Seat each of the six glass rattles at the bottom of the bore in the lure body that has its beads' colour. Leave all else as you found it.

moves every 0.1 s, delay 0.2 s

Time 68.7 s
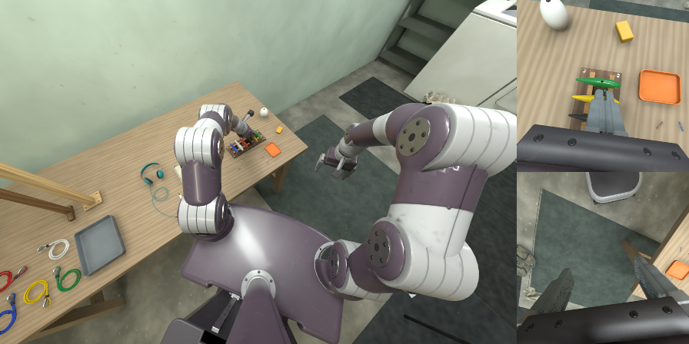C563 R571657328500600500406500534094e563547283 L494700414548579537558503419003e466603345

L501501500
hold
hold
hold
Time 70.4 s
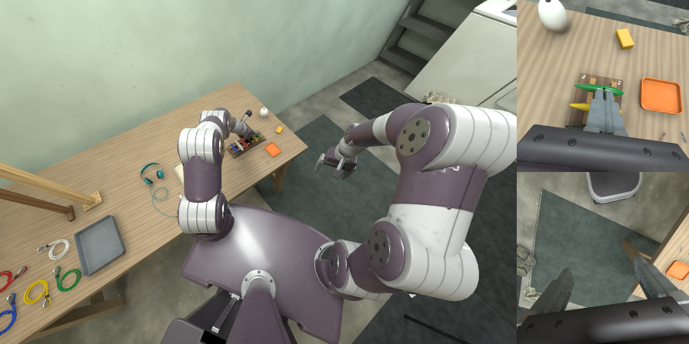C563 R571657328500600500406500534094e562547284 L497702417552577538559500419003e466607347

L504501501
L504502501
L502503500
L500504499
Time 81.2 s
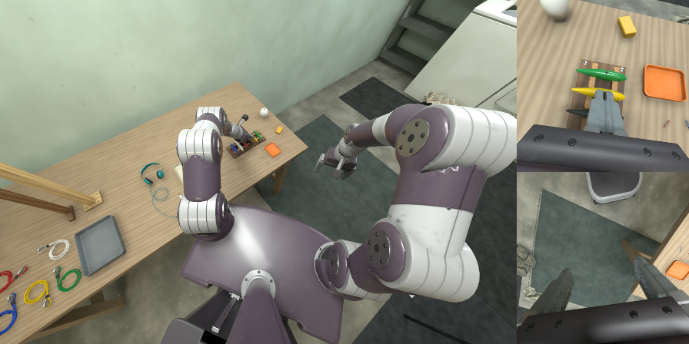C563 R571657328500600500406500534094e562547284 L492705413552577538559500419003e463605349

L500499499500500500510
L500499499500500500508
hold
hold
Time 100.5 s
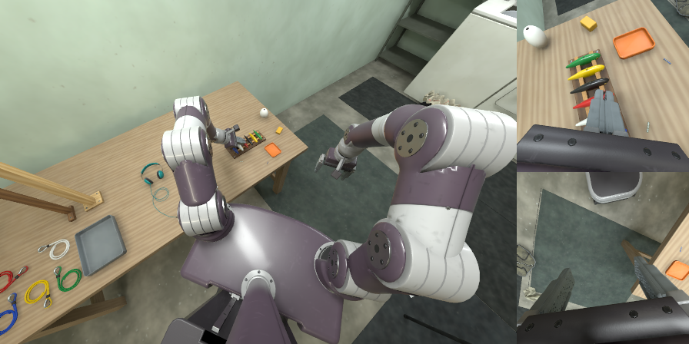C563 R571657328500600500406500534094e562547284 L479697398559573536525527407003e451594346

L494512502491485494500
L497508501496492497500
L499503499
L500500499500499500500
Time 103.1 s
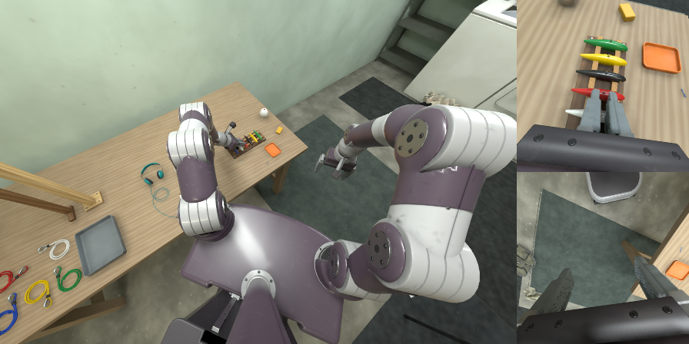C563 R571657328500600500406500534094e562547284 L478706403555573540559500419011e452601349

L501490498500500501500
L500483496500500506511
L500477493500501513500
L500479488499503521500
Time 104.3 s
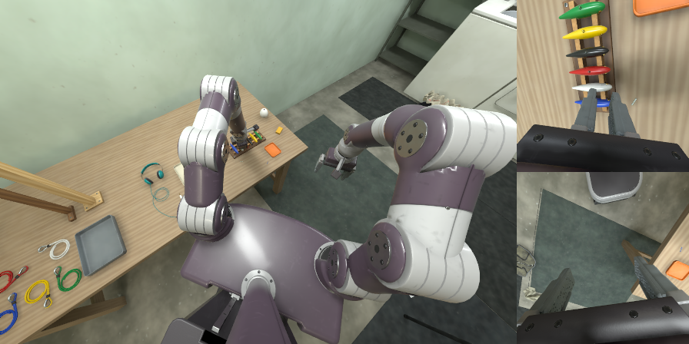C563 R571658328500600499406500534094e562548284 L476697390485595527523530408022e482579347

L498509478483506535500
L498517480483503532500
L498525483484499527500
L499526486488497520500
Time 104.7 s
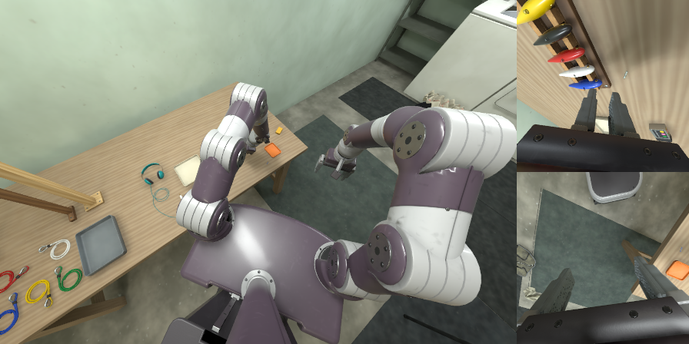C563 R571658328500600500406500534094e562548284 L475700382442580512500515401022e499594348

L499519491493498511500
L499510495497499505500
hold
hold
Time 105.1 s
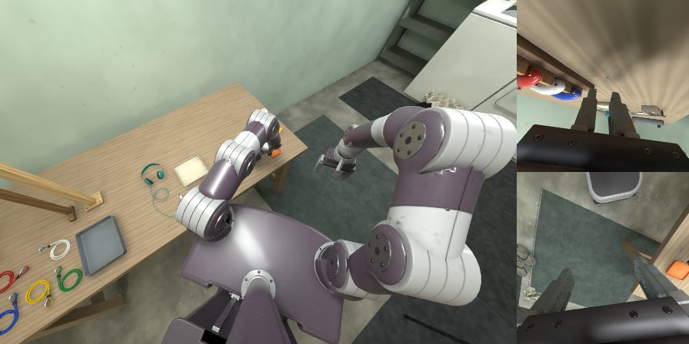C563 R571658328500600500406500534094e562548283 L475709377424565499501500400022e503612347

hold
hold
L499500500500499499493
L499502500500498499500
L499503500500496500500
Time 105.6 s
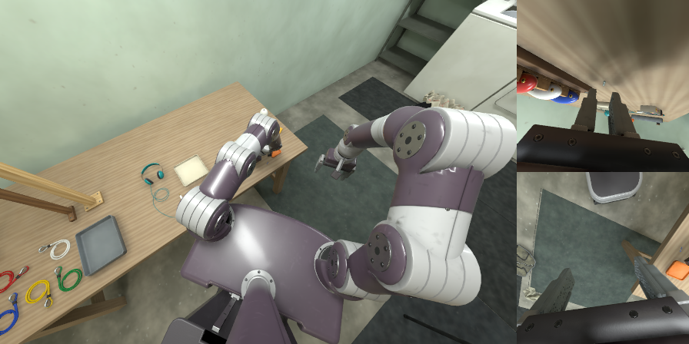C563 R571658328500600500406500534094e562548284 L475710377423564499502500400022e503612347

L498503500500495500500
L498503500
L499504499
L500504499501500500500
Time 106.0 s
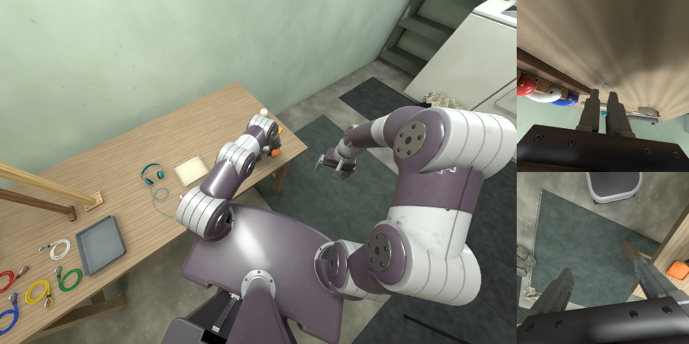C563 R571658328500600500406500534094e562548284 L474711377424564494507500400015e502615348

L500505499
L499505499
L499505499
L499499499
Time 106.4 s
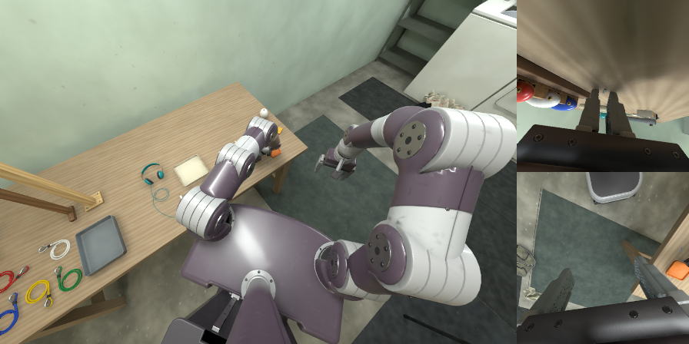C563 R571658328500600500406500534094e562548284 L474713377424564494508500400015e502618348

hold
hold
hold
L500499499
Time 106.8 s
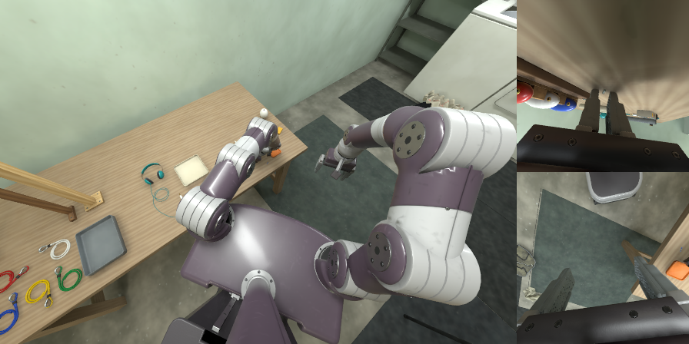C563 R571658328500600499406500534094e562548284 L474713377424564494508500400016e502617348

hold
L500499499500500500485
hold
hold
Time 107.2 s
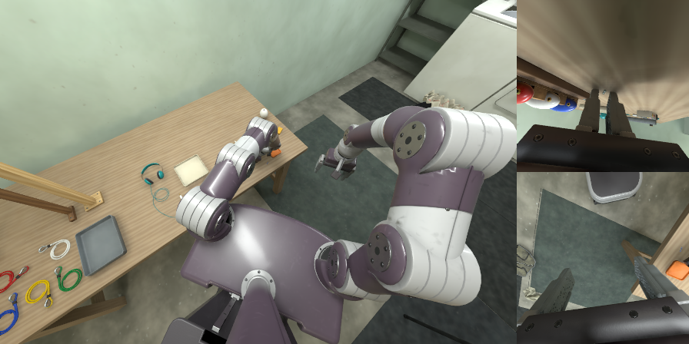C563 R571658328500600500406500534094e562548284 L474713377424564494508500400015e502617348

hold
L498502499
hold
hold
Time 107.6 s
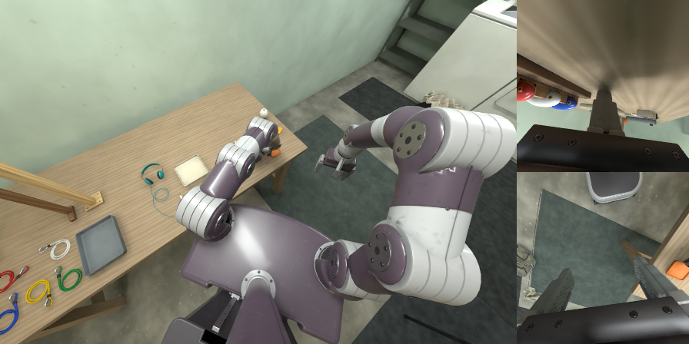C563 R571658328500600500406500534094e562548284 L474712377424564494507500400000e502617348

hold
L498500499
L498499499500500499522
L498496498
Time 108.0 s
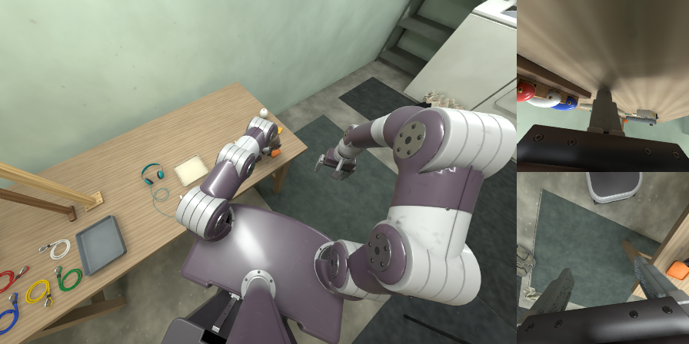C563 R571658328500600500406500534094e562548284 L474712378424564494508500400000e502617348

L499493498500500500500
L501492499500503500500
L501494498500506500500
hold
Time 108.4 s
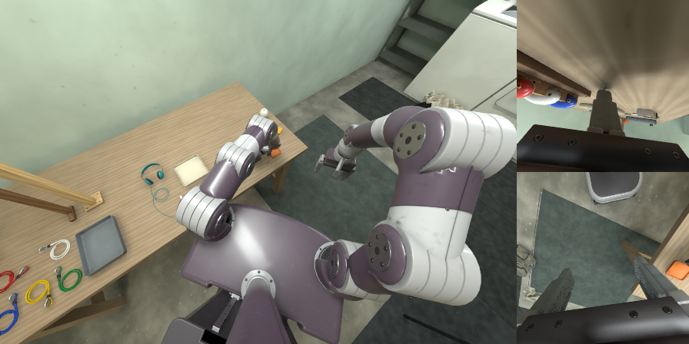C563 R571658328500600500406500534094e562548283 L474711377424565495507500400009e502614348

L500498499
hold
hold
hold
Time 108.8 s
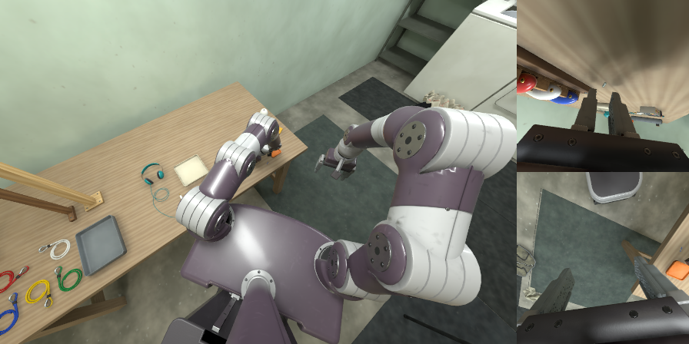C563 R571658328500600500406500534094e562548283 L474710377424565498502500400022e503612348

hold
L499500499500501500493
L498501500500503500500
L497502500500504501500
L496502499500504501500
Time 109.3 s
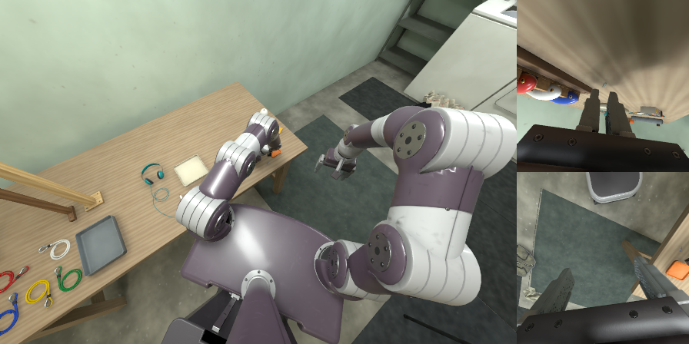C563 R571658328500600500406500534094e562548284 L474710377424565500500500400015e503612348

L497503499500503500500
L499504500
L499505500
L500504499
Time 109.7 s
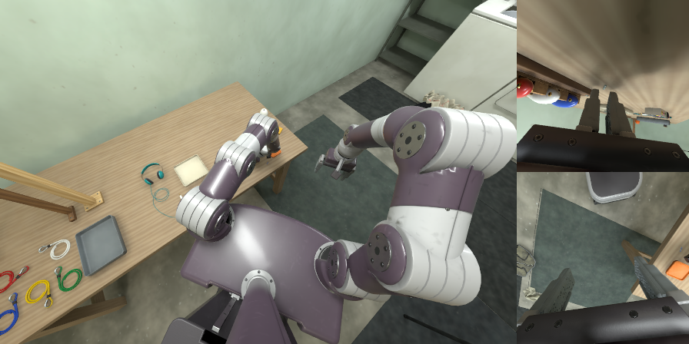C563 R571658328500600500406500534094e562548284 L473712377424564503496500400015e503613347

L500504499
L500505499
L500499499
hold
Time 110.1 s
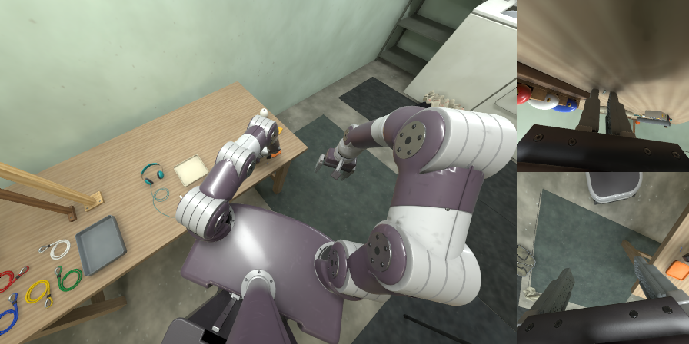C563 R571658328500600500406500534094e562548284 L473713377423564503496500400015e503615348

hold
hold
hold
L499499499
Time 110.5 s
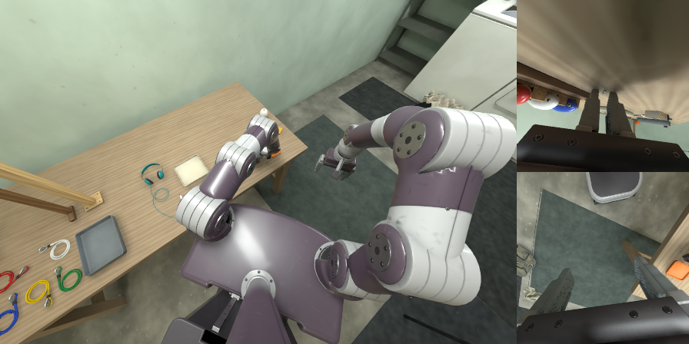C563 R571658328500600500406500534094e562548284 L473713377424564503496500400015e503614347

L499499499500500500485
hold
hold
hold
hold
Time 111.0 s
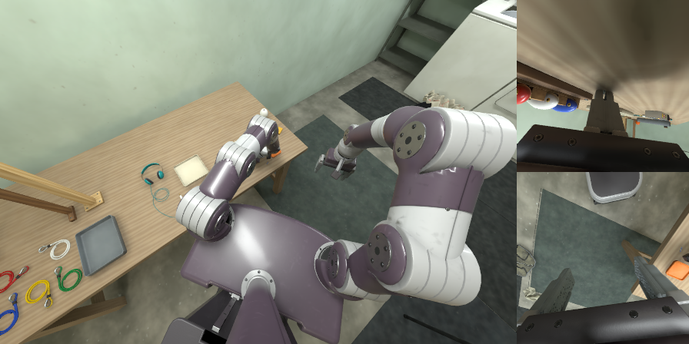C563 R571658328500600500406500534094e562548284 L473713377424564503496500400003e503614347

hold
L500491500501500499504
L499481501502501497500
L498469504506502490500
L497462508510502482500
L496469511514499472500
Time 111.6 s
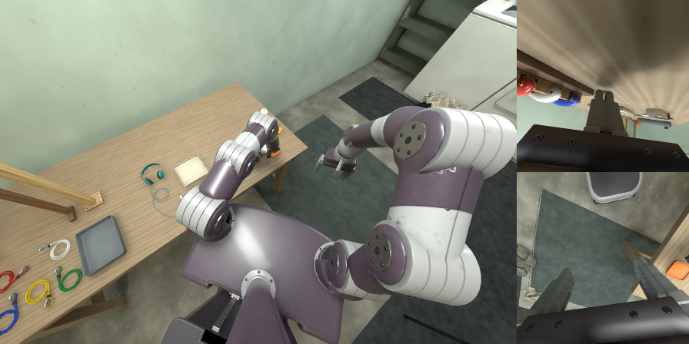C563 R571658328500600499406500534094e562548283 L473708377426567505495502400003e501603348

L495482513516496466500
L494492515515492462500
L495496516513488460500
L495498515510486460500
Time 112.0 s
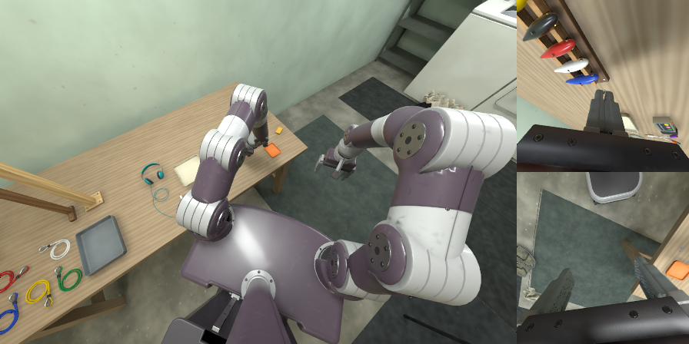C563 R571658328500600500406500534094e562548284 L472698383458588521503524403003e485580347

L495498513508486460500
L495499513506486459500
L495500514505487460500
L494506515504489462500
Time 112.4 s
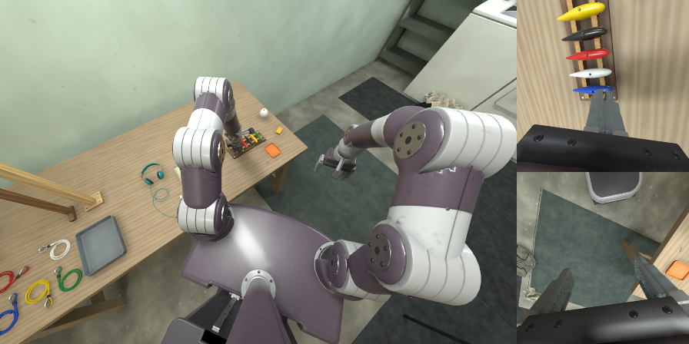C563 R571658328500600499406500534094e562548283 L470698389501596529533527410003e468579343

L495512513502492467500
L496512509502495477500
L498509504502497488500
L500505500501499495500
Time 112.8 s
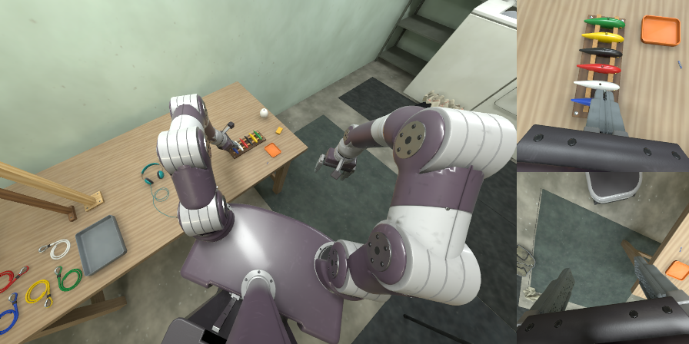C563 R571658328500600500406500534094e563548284 L469701395547581536557503418003e448594343

hold
L500499499
hold
hold
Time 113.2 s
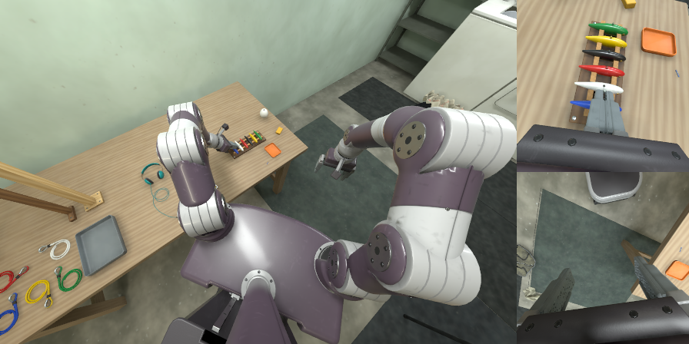C563 R571658328500600500406500534094e562548284 L468703395552577538559500419003e446597343

L502500501
L504500502
L505500502
L505499503
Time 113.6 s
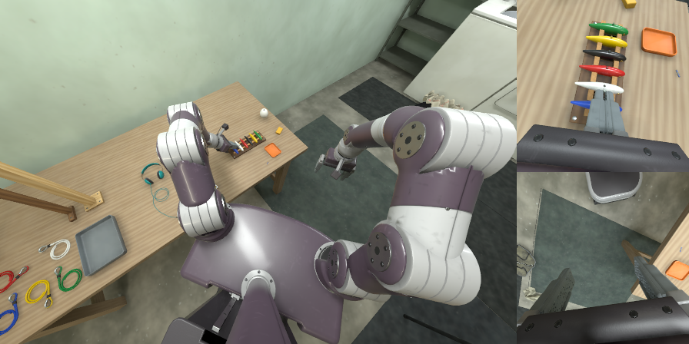C563 R571658328500600500406500534094e563548284 L469703396552577538559500419003e446597343

L505499503
L504500502
L503501500
L502503499
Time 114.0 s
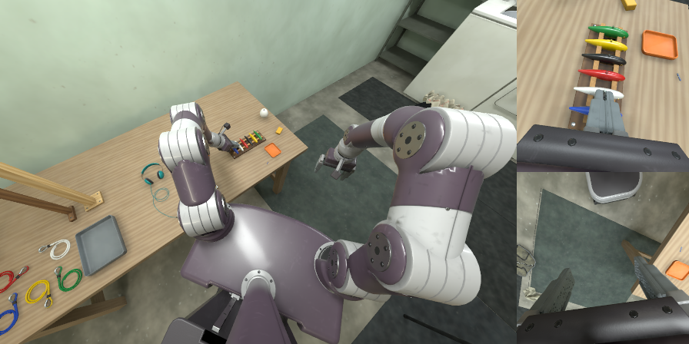C563 R571658328500600500406500534094e562548284 L470704397552577538559500419003e448598344

L501503499
L500503499
L500503499
L500503499
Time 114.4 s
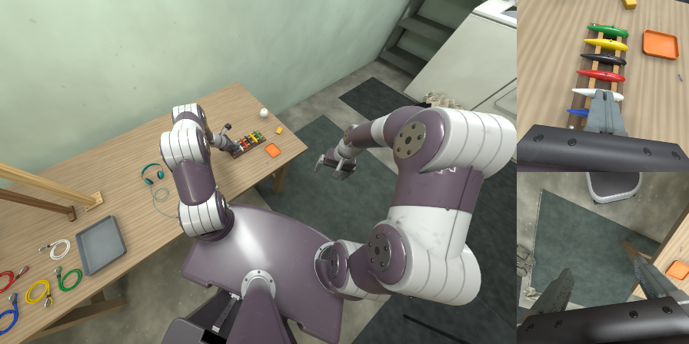C563 R571658328500600500406500534094e562548284 L471705398552577537559500419003e448599345

hold
hold
hold
L500499499500500500510
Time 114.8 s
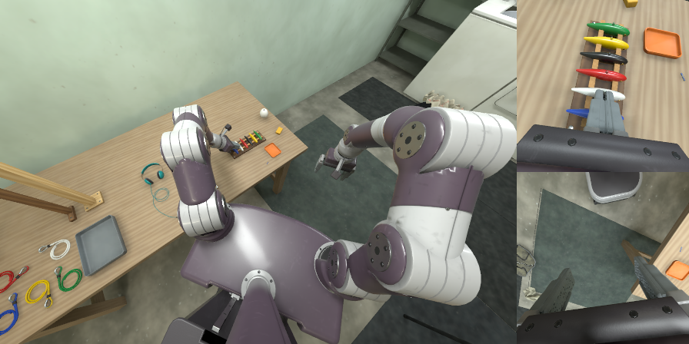C563 R571658328500600500406500534094e562548284 L471707398552577538558500419003e448601345

L500499499500500500508
hold
hold
L501495499
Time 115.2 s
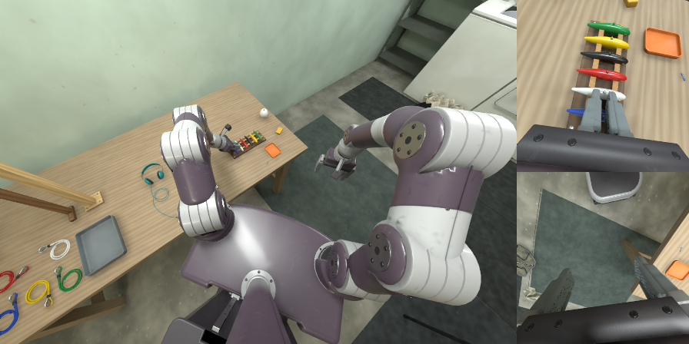C563 R571658328500600500406500534094e562548284 L471707398552577537558500419011e448601345

L501489499500500501500
L503482497501504504511
L507476496502510510500
L513479493502517516500
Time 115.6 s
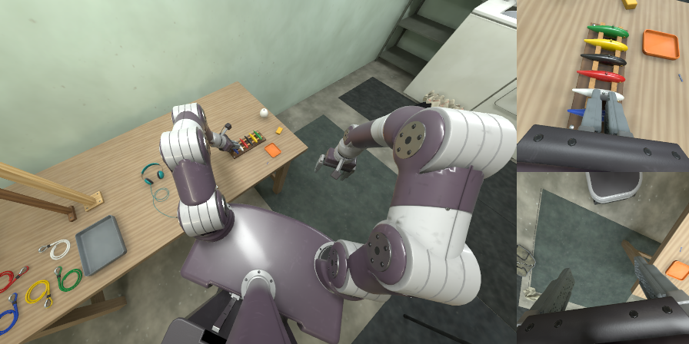C563 R571658328500600499406500534094e563548284 L472703397551578537557502418013e449597344

L518488491504523521500
L520495490505527524500
L521498490506529525500
L520498490507530525500
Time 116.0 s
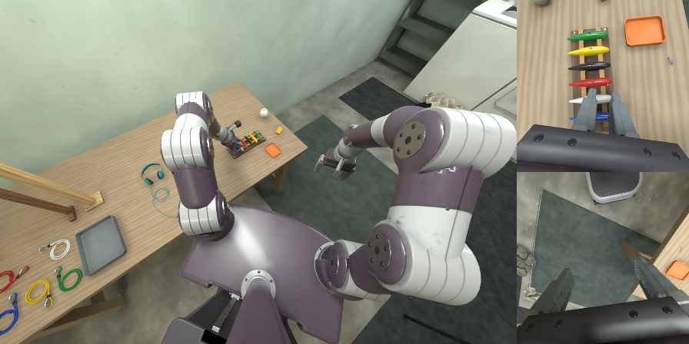C563 R571658328500600499406500534094e562548284 L478698394537588528527519405022e459586343

L520499488508530524500
L520499489508530523500
L521499489509531523500
L520499489509531522500
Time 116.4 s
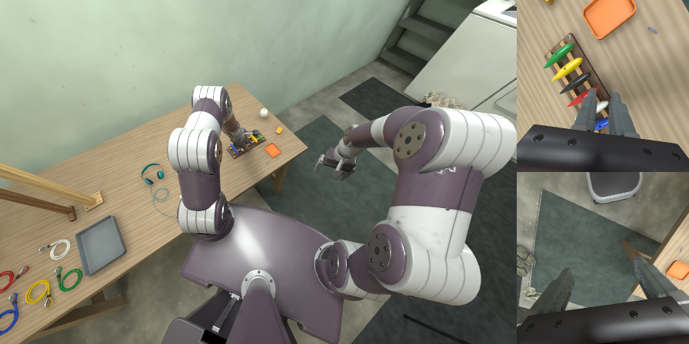C563 R571658328500600500406500534094e562548284 L486697390517595527475530408022e472581342

L520499488510531520500
L520500488511532519500
L520500489511532518500
L519499489512532517500
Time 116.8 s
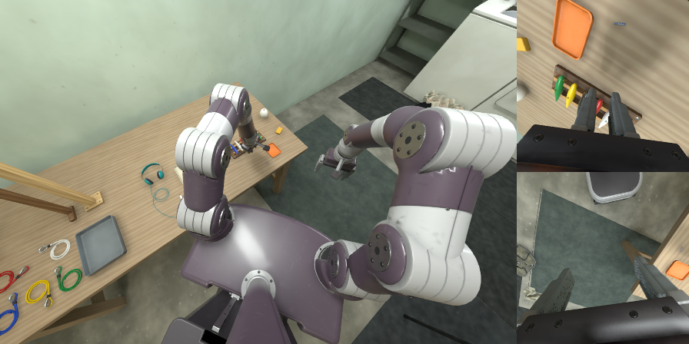C563 R571658328500600499406500534094e562548284 L494697386503593537429528436022e484580338

L519499490513533516500
L519500489514534514500
L519500489514534512500
L519502490515534510500
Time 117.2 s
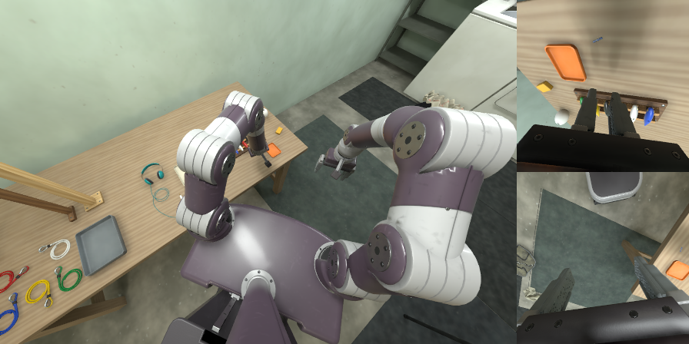C563 R571658328500600500406500534094e562548284 L501697383502586551404517476022e490581334

L519507490515535507500
L518517490515532504500
L515526492515528500500
L511527493512520497500
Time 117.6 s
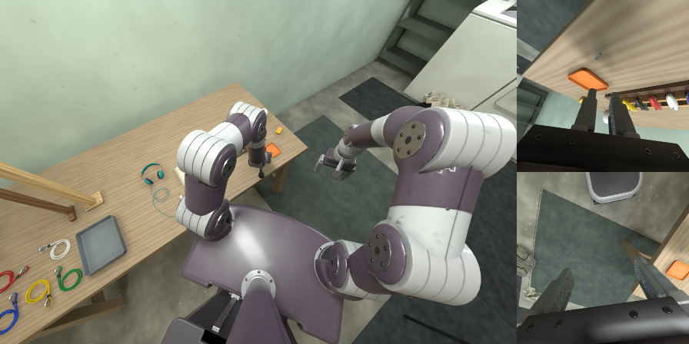C563 R571658328500600500406500534094e562548284 L511701378523573564405502533022e492590331

L505519495507512497500
L501510497503505498500
L499504498
hold
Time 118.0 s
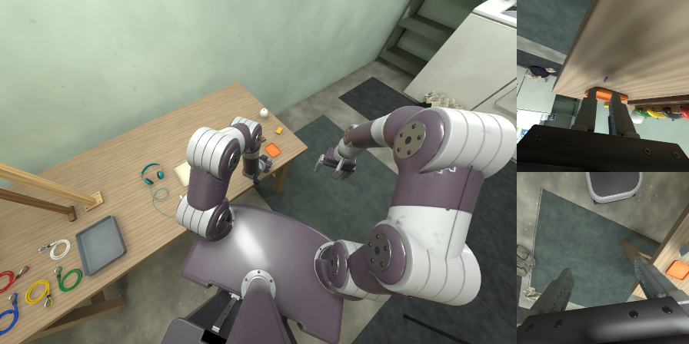C563 R571658328500600500406500534094e562548284 L514709376539565566414499552022e489603333

hold
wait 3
L499499500
hold
hold
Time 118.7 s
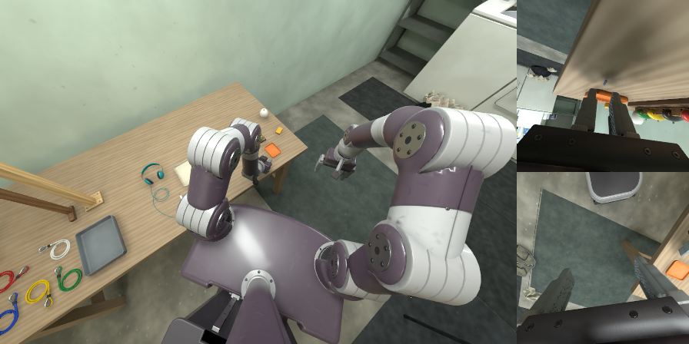C563 R571658328500600500406500534094e562548284 L514710376539565566414500551022e489603333

hold
L500500499500501500493
L500502498501502500500
L500503497501503499500
L500503497500503499500
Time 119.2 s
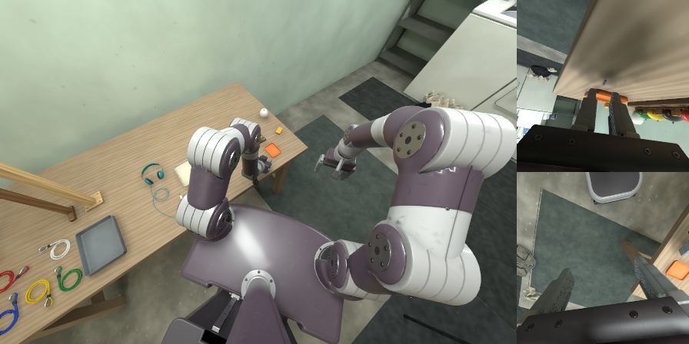C563 R571658328500600500406500534094e562548284 L514710376539565565414500552018e489603333

L499503498
L499504499500501500500
L500505499
L500505499
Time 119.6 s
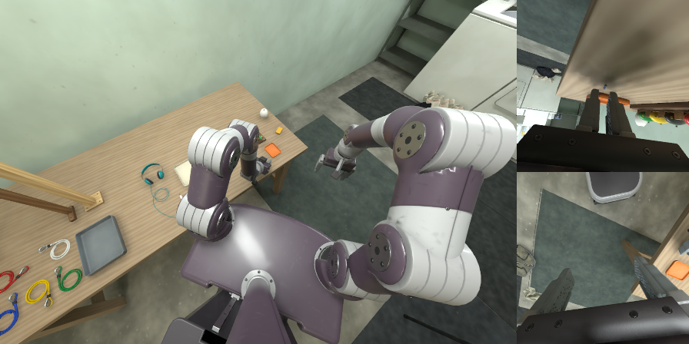C563 R571658328500600500406500534094e562548284 L514712375542564564416500555015e488606334

L500504499
L500499499
hold
hold
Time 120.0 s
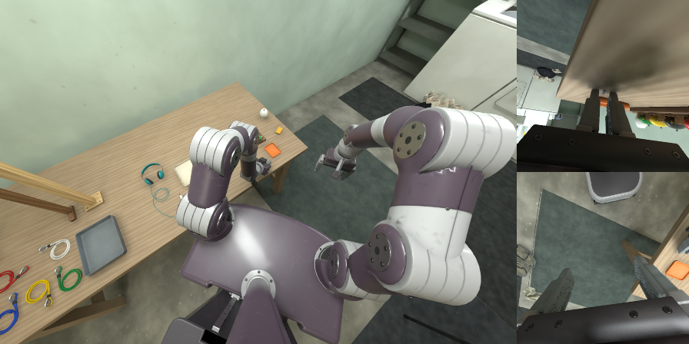C563 R571658328500600500406500534094e562548284 L514713376542564564417500555015e488608335

hold
L500499500
hold
L500499500500500500485
hold
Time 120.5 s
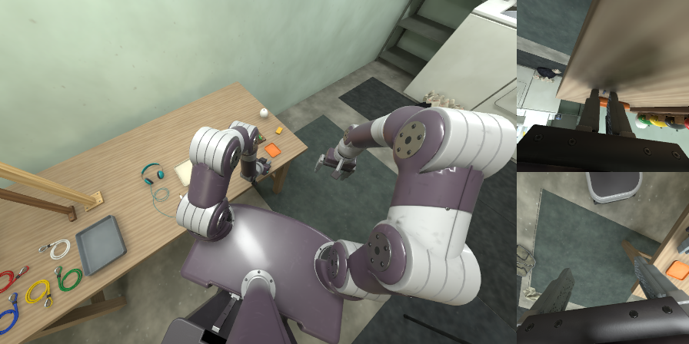C563 R571658328500600500406500534094e562548284 L514713375542564564417500555015e488607334

hold
hold
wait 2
L499492499500499500504
L498483500499498501500
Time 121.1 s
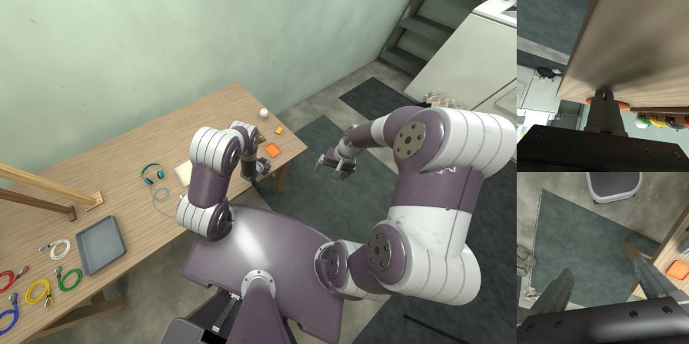C563 R571658328500600500406500534094e562548284 L514713375542564564417500555003e488607334

L494471501495492503500
L489464503490485504500
L483469504486476503500
L479479505484469501500
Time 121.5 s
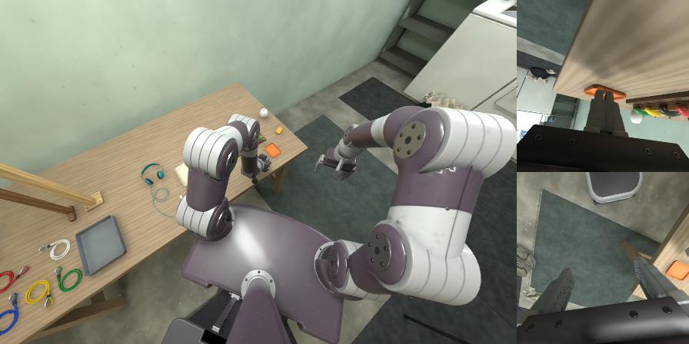C563 R571658328500600499406500534094e562548284 L511703376533570563411501545003e489593332

L476489506483465497500
L476496506483463494500
L475500506484464491500
L476500506484464488500
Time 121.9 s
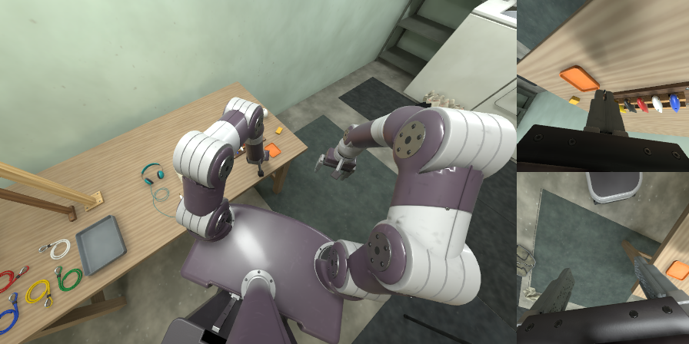C563 R571658328500600500406500534094e562548284 L502697379507584554401510498003e490582331

L475499506485465486500
L475499505486466485500
L475499506488466484500
L476499505488467482500
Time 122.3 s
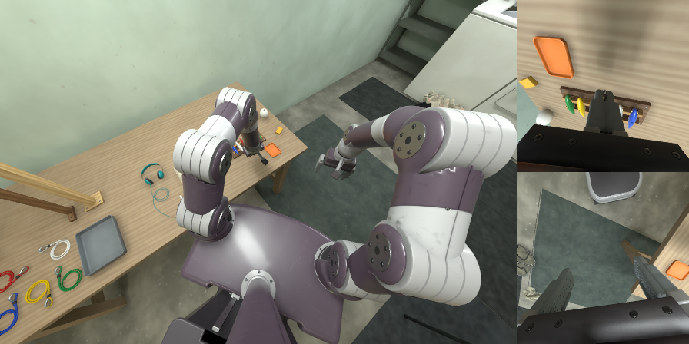C563 R571658328500600500406500534094e562548284 L492697382501593536418522447003e484579336

L476499506489467481500
L475499506490467480500
L475499506491468479500
L476499506492469478500
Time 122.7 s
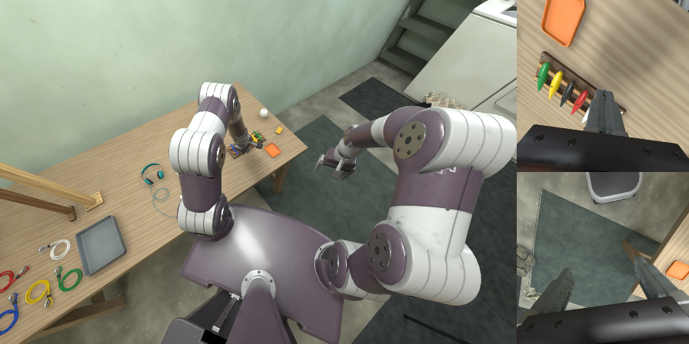C563 R571658328500600500406500534094e562548284 L482697384513596523461526412003e471579340

L476499506493469477500
L476499506494469477500
L476500505495469476500
L476502506496470476500
